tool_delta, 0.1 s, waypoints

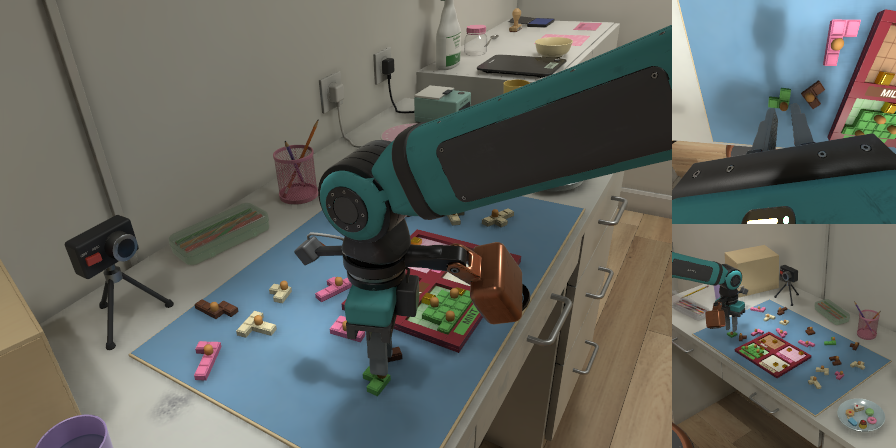R 13 477 502, 0 100 0, 25 0 97, 20. Camera 527, -4 50 87, 100 9 0

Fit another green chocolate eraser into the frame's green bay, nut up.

R500500518500500502500
